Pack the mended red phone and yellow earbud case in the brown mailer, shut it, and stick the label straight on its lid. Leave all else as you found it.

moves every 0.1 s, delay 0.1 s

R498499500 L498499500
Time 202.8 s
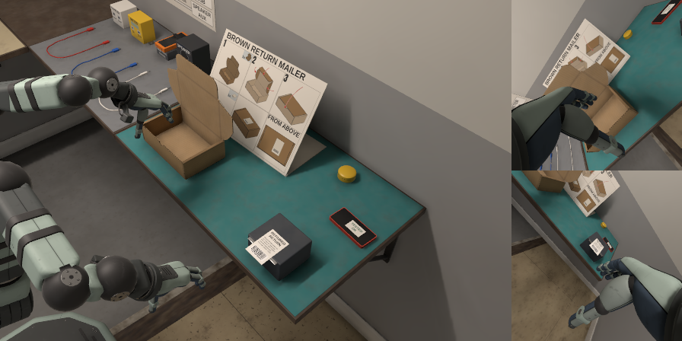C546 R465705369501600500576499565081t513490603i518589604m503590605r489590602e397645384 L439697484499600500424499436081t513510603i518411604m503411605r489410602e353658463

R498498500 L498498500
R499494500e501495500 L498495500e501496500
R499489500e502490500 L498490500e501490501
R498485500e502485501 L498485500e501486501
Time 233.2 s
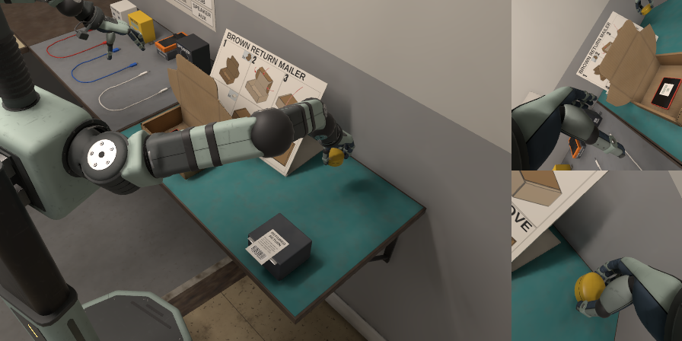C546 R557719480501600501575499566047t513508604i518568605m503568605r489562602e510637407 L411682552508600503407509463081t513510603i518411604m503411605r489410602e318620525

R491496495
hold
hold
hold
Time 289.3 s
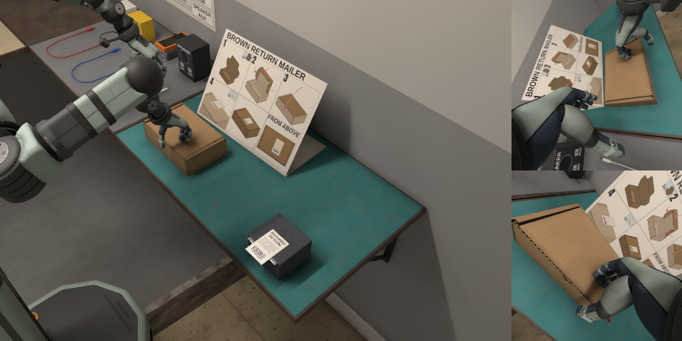C546 R445731510487599489575517564054t510503604i518570605m503570605r489566602e446635448 L422703557485599503403485517081t512510603i518411604m503410605r489410602e343621549

L499499498
hold
hold
Ri500499501
hold
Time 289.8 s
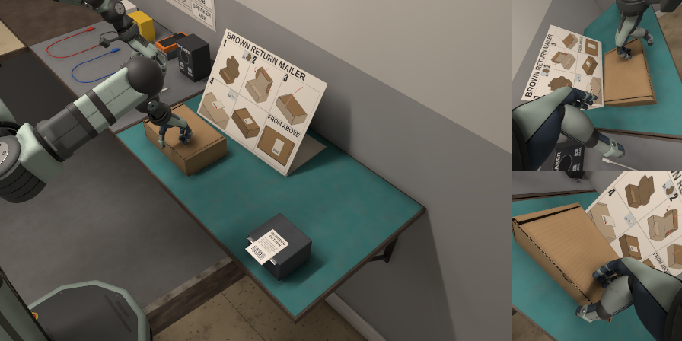C546 R445731510487599489575517564054t510503604i517569606m503570605r489566602e446635448 L422703557485599503403484517081t512510603i518411604m503410605r489410602e342621549

hold
hold
hold
Ri500500499
Ri500501499
hold
hold
Ri500501500
hold
Ri500501500
hold
Ri500502500
hold
hold
hold
Ri500501501
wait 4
R500494498t503503501i500503500m500500501r500499500
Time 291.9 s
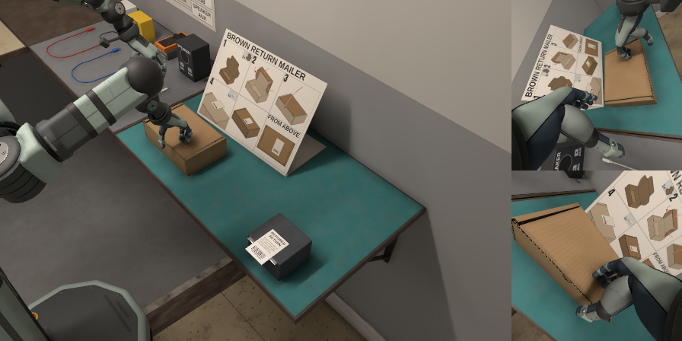C546 R445731509487599489575516564054t510503604i517570606m503570605r489566602e446635448 L422703557485599503403484517081t512510603i518411604m503410605r489410602e343621549

R500487497t503506501i500499500m500496501r500496500e502496495
R504480492501500499500t503509500i500494499m500495500r500495500
R510475483503500497500t501511500i500491499m500495500
R517475471506500494500t500510500i500494500m500495500
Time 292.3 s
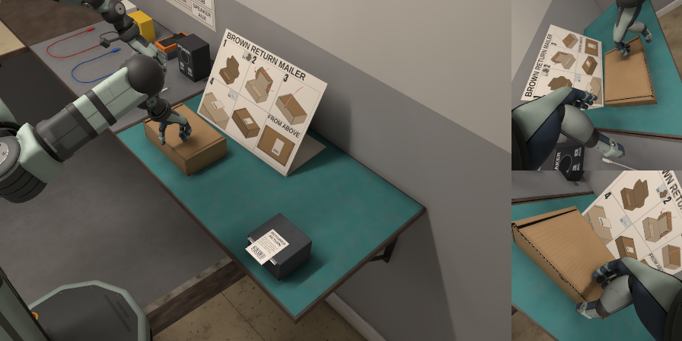C546 R447724507489599490576515564045t512510605i517567606m503567605r489562602e448629443 L422703557485599503403484517081t512510603i518411604m503410605r489410602e342621549

R524479461507500492500t500504500i500496500m500495500
R528485457507500491500t500504500i500497500
R529491456508500491500t500503499i500496499e518499449
R529497456508500492500t500501500i500498500e519508443
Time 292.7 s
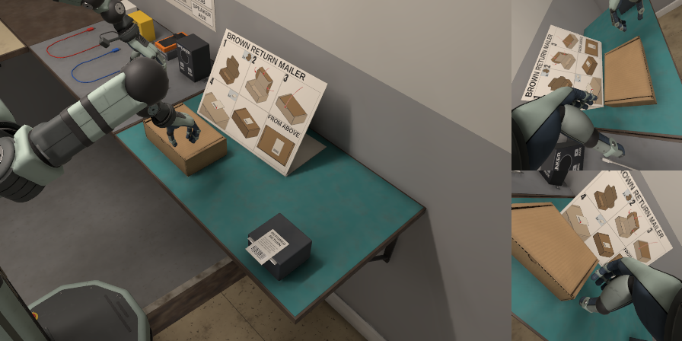C546 R458716491501600501576498564032t513517604i517562605m503562605r489561602e455624422 L422703557485599503403484517081t512510603i518411604m503410605r489410602e343622549

R530501456507500492500t500501500e516514438
R530501456507499491500
R530502456508499491500
R530501456508500492500
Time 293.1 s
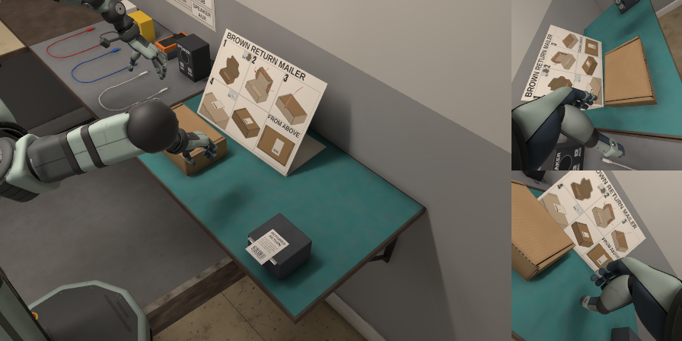C546 R472716472514598512575481564030t513518604i517560605m503561605r489561602e459633390 L422703557485599503403484517081t512510603i518411604m503410605r489410602e343622549

R530501456508500492500
R530501457508499491500
R531501456507499490500
R531501457507500490500
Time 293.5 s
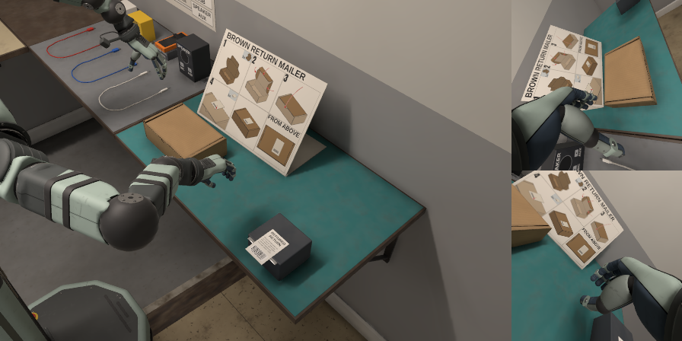C546 R486717452526594524571465561030t513518604i517560605m503561605r489561602e446655356 L422703556485599503403484517081t512510603i518411604m503410605r489410602e343622549

R531502457508500491500e457543463
R530502457508500491500
R530501456507500491500
R530501456507500491500
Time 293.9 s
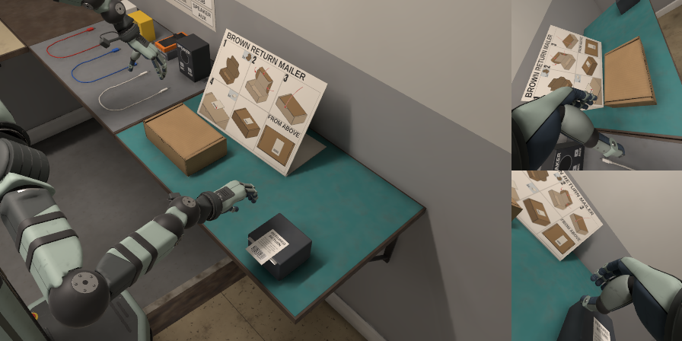C546 R500718433538586534565449556030t513518604i517560605m503561605r489561602e428671343 L422703556485599503403484517081t512510603i518411604m503410605r489410602e343622549

R528502459507500492500
R521501468505500494500
R513500479503500495500
R506500490502500497500
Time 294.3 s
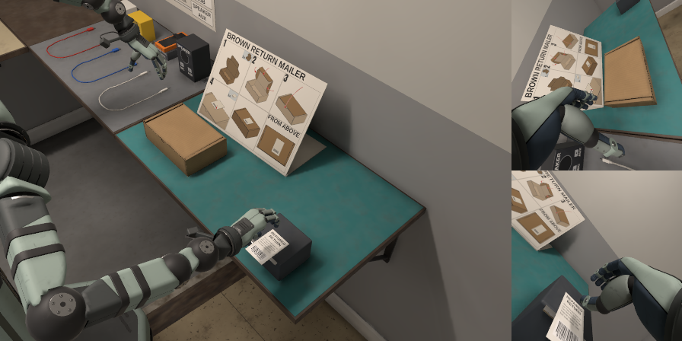C546 R512719417547578541559437551030t513518604i517560605m503561605r489561602e423674341 L422703556485599503403484517081t512510603i518411604m503410605r489410602e343622549

hold
hold
R498498501
hold
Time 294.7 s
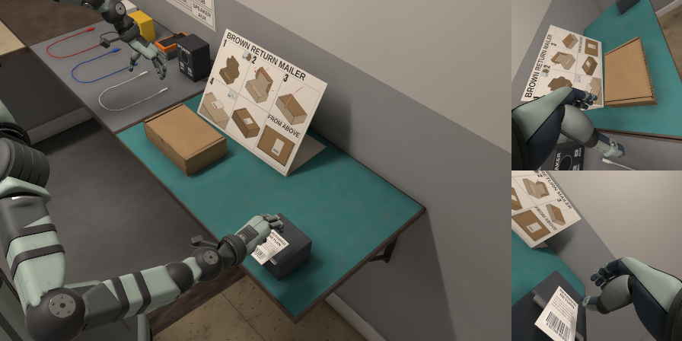C546 R513719415549577542558436550030t513518604i517560605m503561605r489561602e423674341 L422703556485599503403484517081t512510603i518411604m503410605r489410602e343622549

B491500500
B477500500
B463501500
L493495495500500499500 B456501500
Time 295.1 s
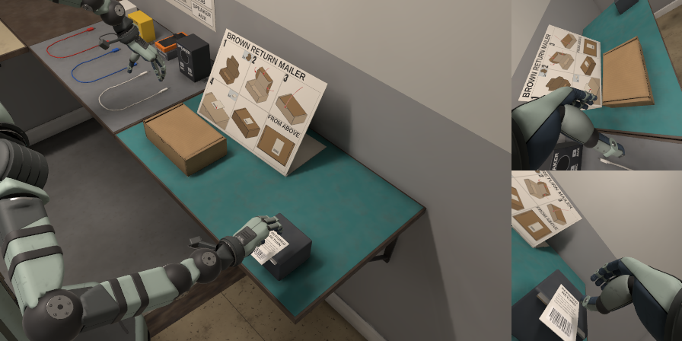C546 R509720412548577542558436551030t513518604i517560605m503561605r489561602e416674335 L419704553484599502403484517081t512510603i518411604m503410605r489410602e335621543

B458500500
B469500500
B486500500
hold
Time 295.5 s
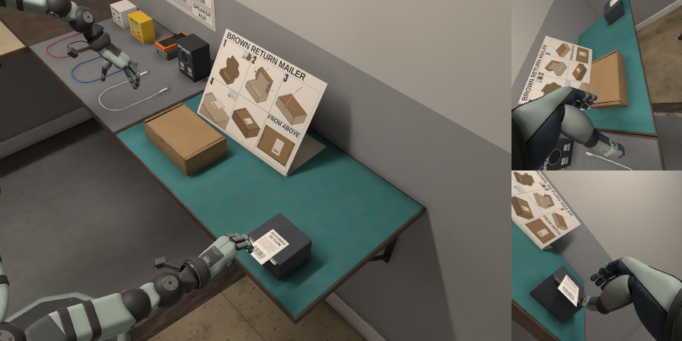C546 R493718399549576542558435550030t513518604i517560605m503561605r489561602e406674327 L403702540485599503403485517081t512510603i518411604m503410605r489410602e326622534

hold
hold
hold
hold
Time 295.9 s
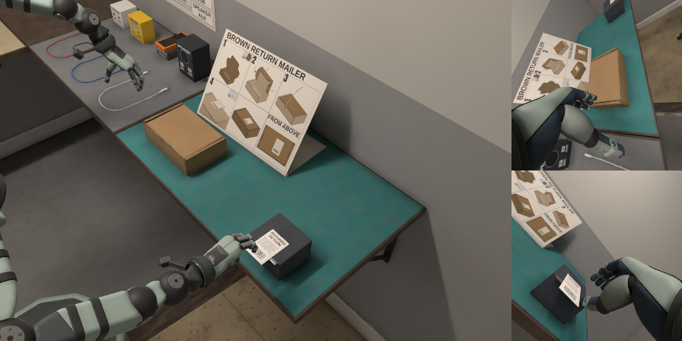C546 R497719402548577542558436551030t513518604i517560605m503561605r489561602e406674327 L406704543484599502403484517081t512510603i518411604m503410605r489410602e326622535

hold
hold
hold
hold
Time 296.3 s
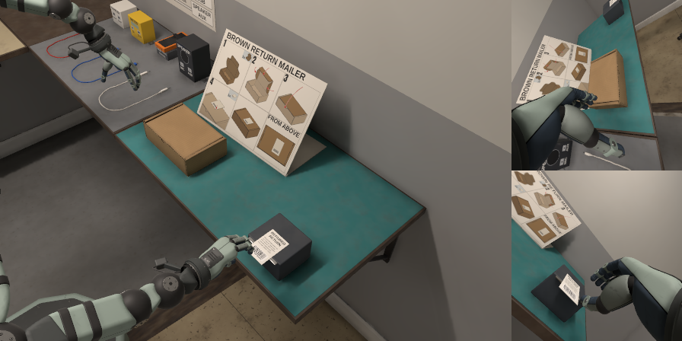C546 R495719401549577542558436550030t513518604i517560605m503561605r489561602e406674327 L405703542485599502403485517081t512510603i518411604m503410605r489410602e326622534

hold
hold
hold
hold
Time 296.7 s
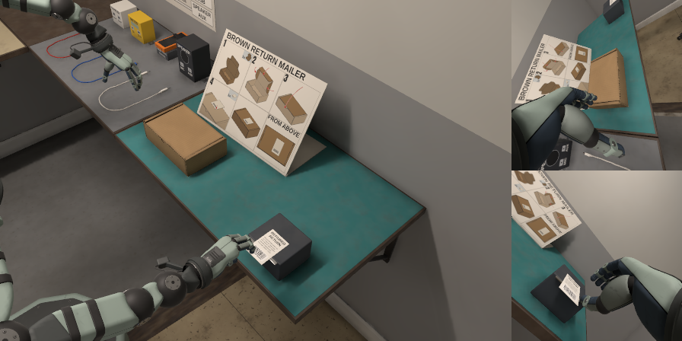C546 R495719401549577542558436550030t513518604i517560605m503561605r489561602e406674327 L405703542485599502403485517081t512510603i518411604m503410605r489410602e326622535

hold
hold
hold
hold
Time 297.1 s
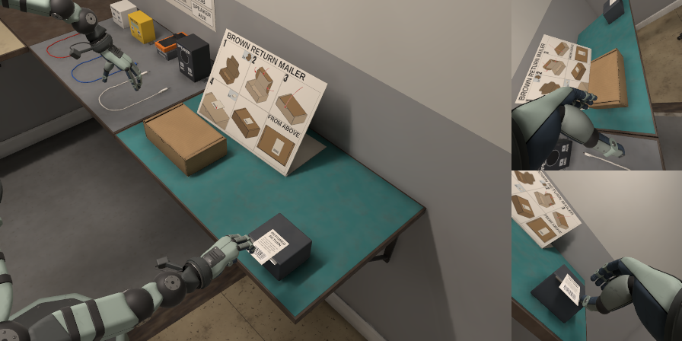C546 R496719401548577542558436550030t513518604i517560605m503561605r489561602e406674327 L405703542485599502403484517081t512510603i518411604m503410605r489410602e326622535

hold
hold
hold
hold
hold
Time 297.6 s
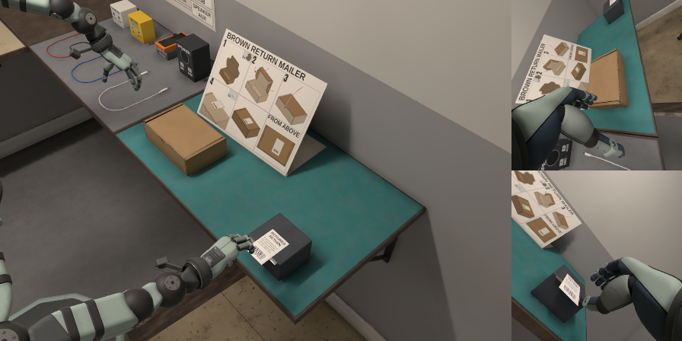C546 R496719401549577542558436550030t513518604i517560605m503561605r489561602e406674327 L405703542485599502403484517081t512510603i518411604m503410605r489410602e326622535

hold
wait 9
R501508503
R504518507500501500500
R507523509
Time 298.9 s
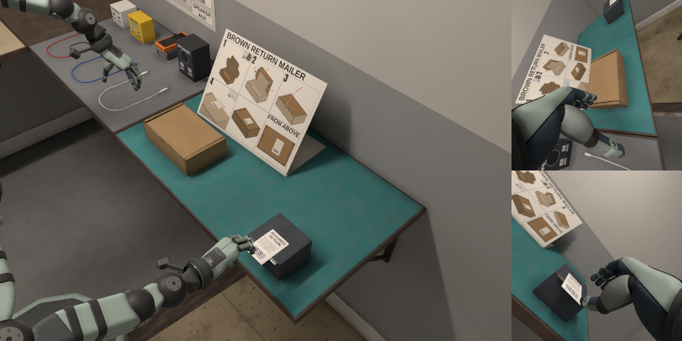C546 R497723403549577542558436550030t513518604i517560605m503561605r489561602e410674329 L405703542485599502403485517081t512510603i518411604m503410605r489410602e326622535

R509524509500501500500e515515515
R511518510
R510511512
R510504512
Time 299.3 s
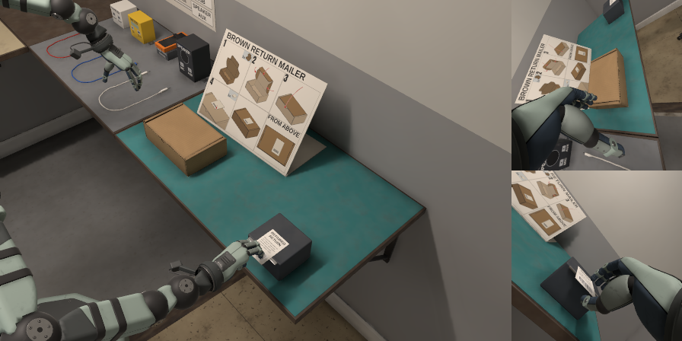C546 R502731407549577541559436549030t513518604i517560605m503561605r489561602e415681335 L405703542485599502403484517081t512510603i518411604m503410605r489410602e326622534

R510501511
R509499509
R507499507
hold
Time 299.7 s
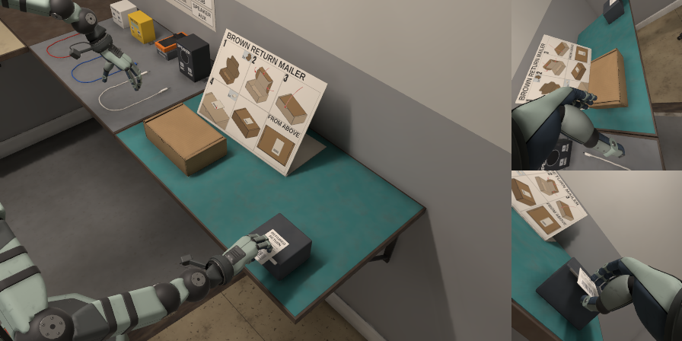C546 R507732411549577541559436550030t513518604i517560605m503561605r489561602e417685339 L405703542485599502403484517081t512510603i518411604m503410605r489410602e326622535

R499498501
hold
hold
hold
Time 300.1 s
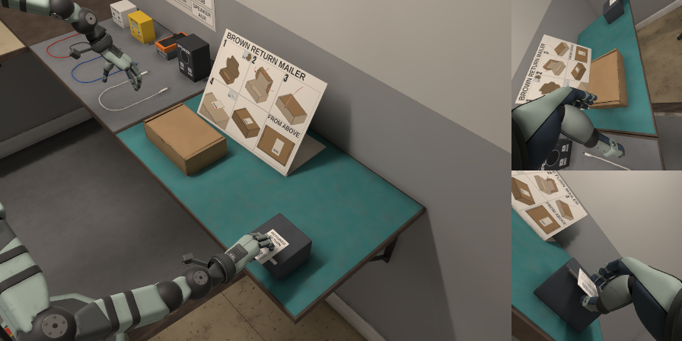C546 R507732412549577541559436549030t513518604i517560605m503561605r489561602e417686339 L405703542485599502403484517081t512510603i518411604m503410605r489410602e326622534

hold
R498499500
R497498500
hold
hold
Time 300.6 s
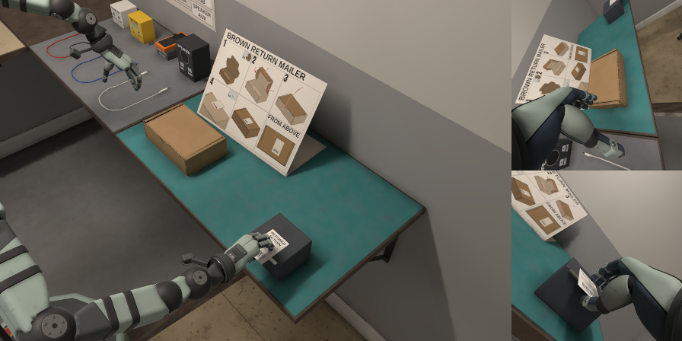C546 R507732412549577541559436549030t513518604i517560605m503561605r489561602e417685339 L405703542485599502403484517081t512510603i518411604m503410605r489410602e326622535

hold
R497498499t500502500i500497500m500498500r500497500
R496498498t500504500i500495500m500495500r500495500
R497498497t500504500i500495500r500495500
R497497497t500504500i500495500m500495500r500495500
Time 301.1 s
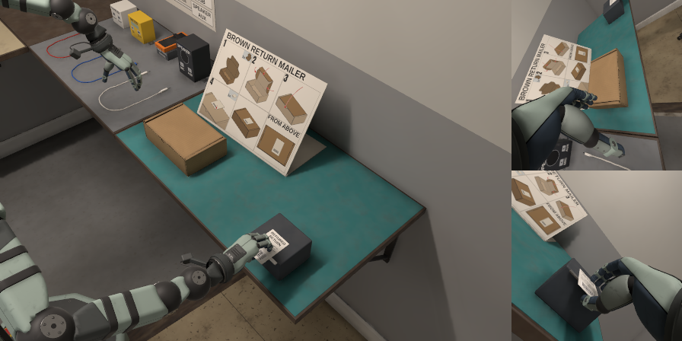C546 R506731411549577541559436549024t513521604i517557605m503558605r489558602e417684338 L405703542485599502403484517081t512510603i518411604m503410605r489410602e326622535

R496497498t500504500i500495500m500495500r500495500
R496498498500500499500t500504500i500495500m500495500r500495500
R496498498t500504500i500494500m500495500r500494500
R497498498t500504500i500494500m500495500r500494500
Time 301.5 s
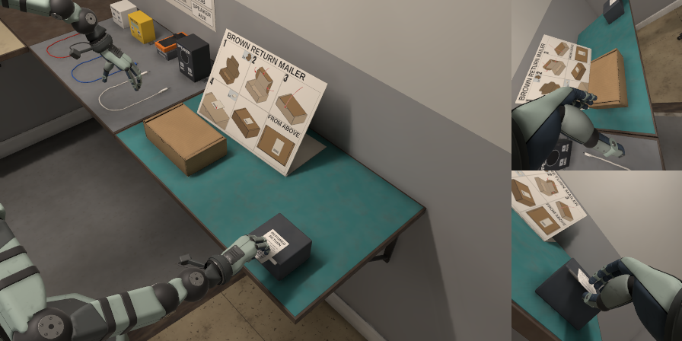C546 R505731410549577541559436549014t513525604i517551606m503552605r489552602e416683337 L405703542485599502403484517081t512510603i518411604m503410605r489410602e326622534

R498498499t500504500i500494500m500495500r500494500
Rt500504500i500494500m500495500r500494500
Rt500504500i500495500m500495500r500495500
Rt500504500m500495500
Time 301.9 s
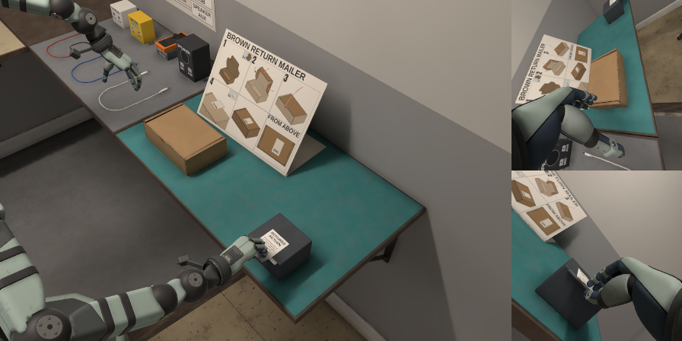C546 R505731410549577541558436549004t513529604i517545606m503547605r489545603e416683337 L405703542485599502403484517081t512510603i518411604m503410605r489410602e326622534

Rt500505500m500496500
Rt500506500m500499500
Rt500505498i500495498m501498499r500496500
Rt501509496i500492497m501497498
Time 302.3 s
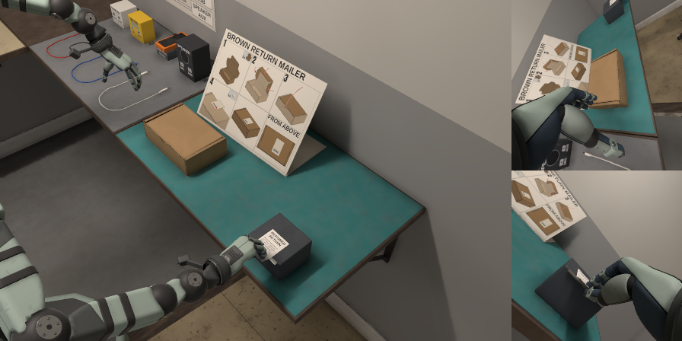C546 R505730410550576541558436549001t513530606i518544606m503544606r489543603e416683337 L405703542485599502403485517081t512510603i518411604m503410605r489410602e326622534

R499500500t501509496m501496498r501497499
Rt501510496m500496498r501497499
hold
R497500499
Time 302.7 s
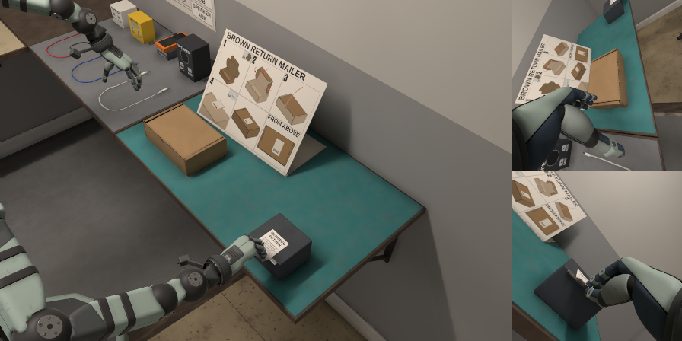C546 R505730410550576541558435549000t513531604i519542606m504543605r489541603e416683337 L405703542485599502403484517081t512510603i518411604m503410605r489410602e326622534

R497498499
R495494497t500509498
R493487495501500501500
R491479493e500478491
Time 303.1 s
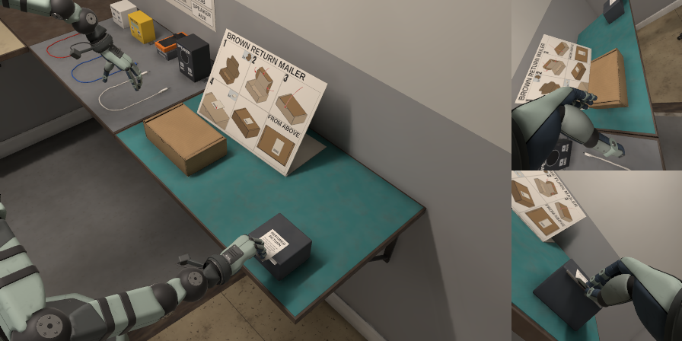C546 R505729409549576541558436549000t513532604i519542605m503542605r489540603e416679335 L405703542485599502403484517081t512510603i518411604m503410605r489410602e326622535

R490472492e497477489
R488468493e488485486
R485465493e479495484
R483466496499501500500e479500487
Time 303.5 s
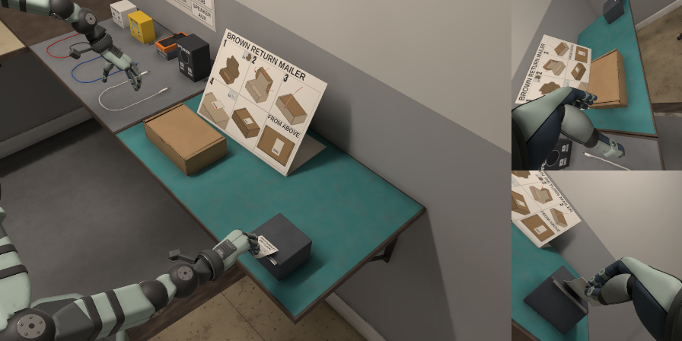C546 R500717406549576542559436549000t513533604i519542605m503542605r490538602e410673329 L405703542485599502403484517081t512510603i518411604m503410605r489410602e326622535

R480475512
R480485529500500501500
R481494542499499501500
R481498549499499501500
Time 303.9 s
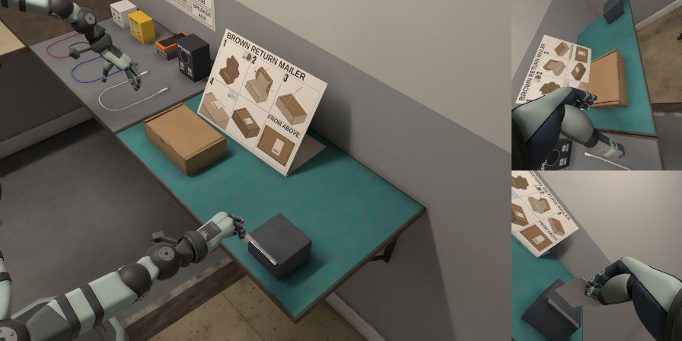C546 R492708414548577541560437549000t513533604i519542605m503542605r490538602e412671329 L405703542485599502403485517081t512510603i518411604m503410605r489410602e326622535

R480499551499500501500
R480498548499500501500t501508497i498494498r500499499
R479498547499500501500e548451554
R478500549499500501500e542463559
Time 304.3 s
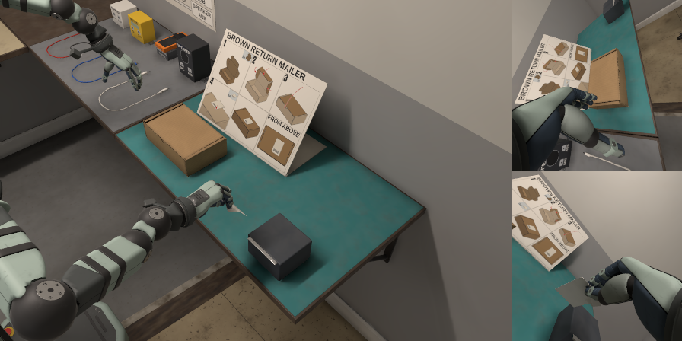C546 R485708436547579540561439550000t513533604i518542606m503542605r490538602e432652345 L405703542485599502403484517081t512510603i518411604m503410605r489410602e326622535

R478501550499500502500
R479499550499500501500
R479499550499500501500
R479500549498500501500
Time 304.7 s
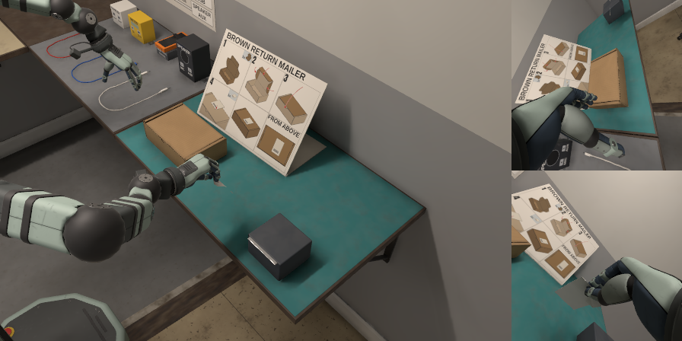C546 R476708459545580539562441551000t513533604i517542605m503542605r490537601e444643371 L405703542485599502403484517081t512510603i518411604m503410605r489410602e326621535

R480499549e508497550
R480499548499499501500e505506543
R480499548499500502500e503513542
R480499548e501518545
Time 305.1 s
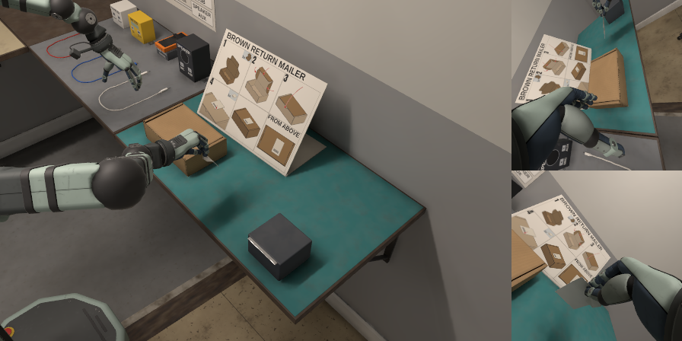C546 R468708481544582537563442552000t513533604i517542605m503542605r490537601e447645392 L405703542485599502403485517081t512510603i518411604m503410605r489410602e326621534

R480500548499500501500e498522545
R481500548498500501500e494524545
R481499548498500501500
R480499548499500501500
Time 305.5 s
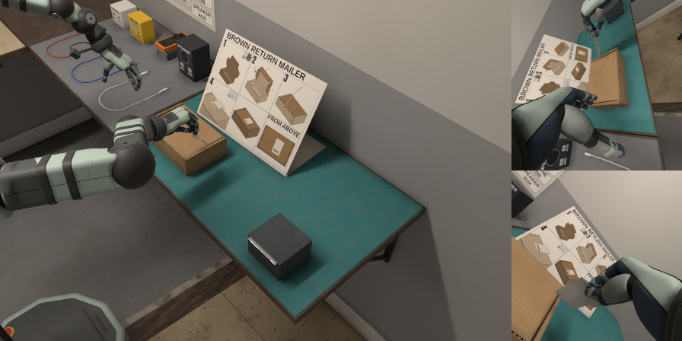C546 R459708503542583536564445553000t513533604i517542605m503542605r490537601e444655411 L405703542485599502403484517081t512510603i518411604m503410605r489410602e326621535

R480498548499500501500
R481498543499499501500
R486499532
R491499520500500500500
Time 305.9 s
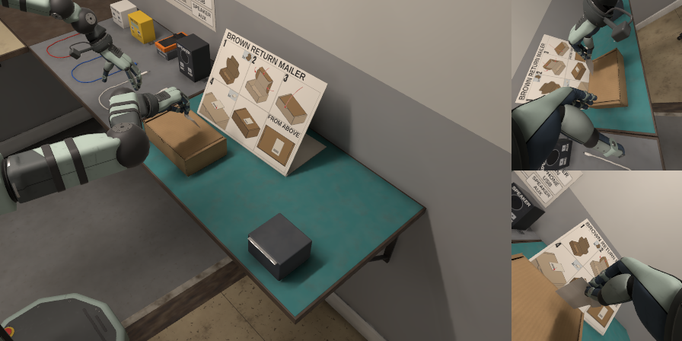C546 R451708524540585535565447555000t513533604i517542605m503542605r490537601e436658429 L405703543485599502403485517081t512510603i518411604m503410605r489410602e326621535

R496499508
hold
hold
hold
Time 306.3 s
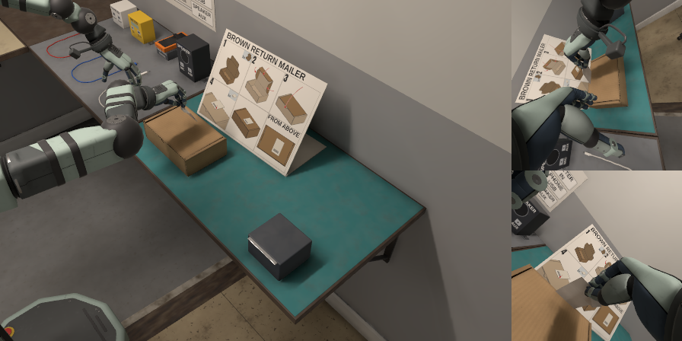C546 R450709528541585534565447554000t513533604i517542605m503542605r490537601e435659431 L405703542485599502403485517081t512510603i518411604m503410605r489410602e325621535

hold
hold
R500499498
R501499497
hold
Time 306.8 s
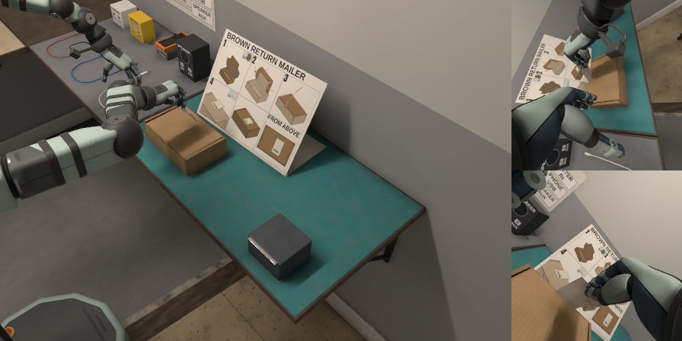C546 R450708528541585535565447554000t513533604i517542605m503542605r490537601e435659431 L405703542485599502403485517081t512510603i518411604m503410605r489410602e325621535

hold
hold
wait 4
R499500498 L508500496
R499501498 L519501494
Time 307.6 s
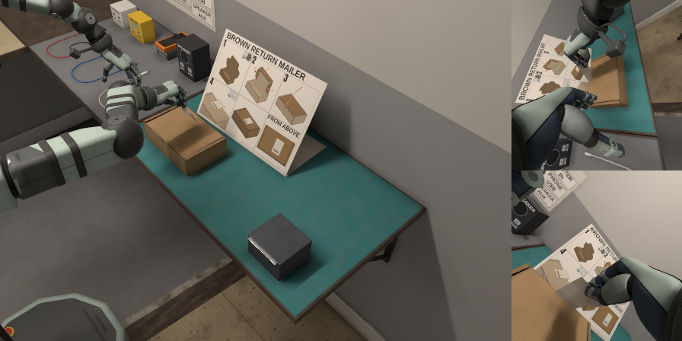C546 R450709527541585535565447554000t513533604i517542605m503542605r490537601e435659431 L406703542485599502403485517081t512510603i518411604m503410605r489410602e327622534

R499507498501501499500 L533503491
R499513497503501497500 L544504487500500501500
R498516496504501496500 L549505486501500501500
R496517495504501496500 L549505486
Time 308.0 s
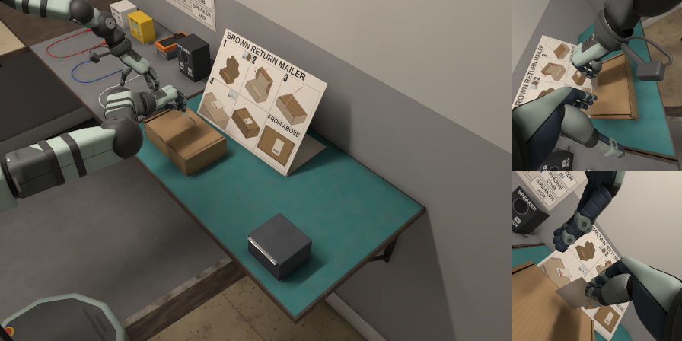C546 R450714527544582537563443552000t513533604i517542605m503542605r490537601e434660432 L424705538483599502403483517081t512510603i518411604m503410605r489410602e344626528

R493517494504501496500 L547505487
R491515493503501496500 L543507488500500500500
R491514493502500497500t502510497i500495499m500499500 L531514491
R492514493501500498500 L518521494
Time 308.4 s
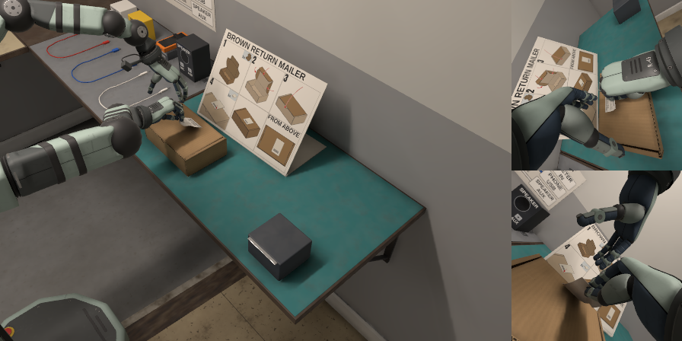C546 R447721524549578540561437548000t513532604i517541605m503542605r490537601e432661434 L443710532483598502403482518081t512510603i518411604m503410605r489410602e362638516

R493513494501500499500 L506526498
R493513495t502509497m500498499 L499528499
R494510496 L497526500501500500500
R497506498 L498523500
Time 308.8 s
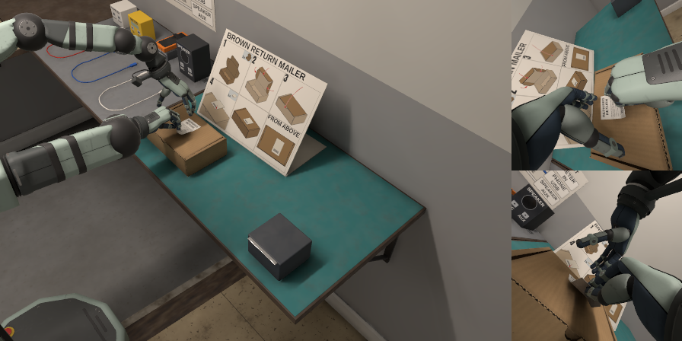C546 R445727523550577541560436548000t513533604i517541605m503543605r490537601e431663436 L445722532483598503403482517081t512510603i518411604m503410605r489410602e365647514

L499520498
R499500499 L498516499
L497511500
R499500499 L498507499
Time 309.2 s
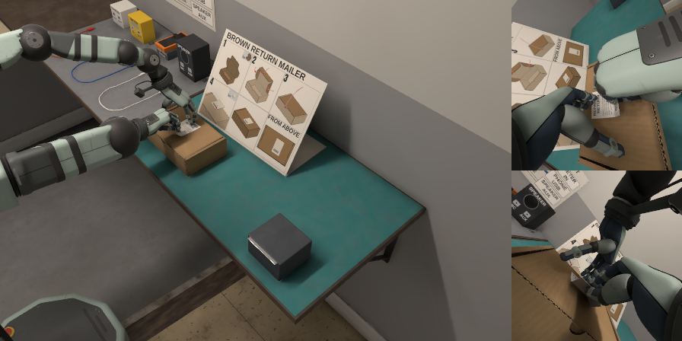C546 R445727522549577541560436548000t513533604i517541605m503543605r490537601e431664436 L445729532483598503403482517081t512510603i518411604m503410605r489410602e366653513

L498504499
hold
hold
hold
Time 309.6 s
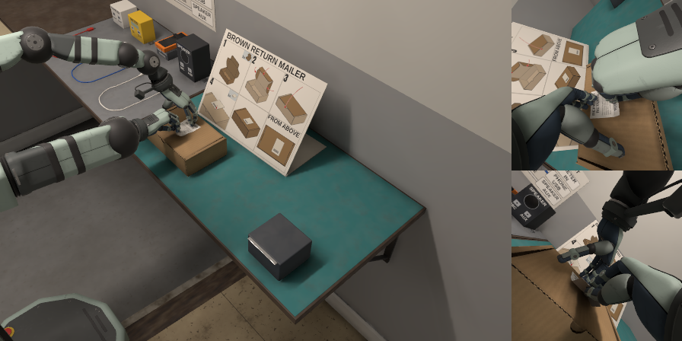C546 R444727522550577541560436548000t513533604i517541605m503543605r490537601e431664436 L446729532484599503403483518081t512510603i518411604m504411605r489410602e366654513

L497502499500499501500
hold
hold
R500499500 Lm499498500
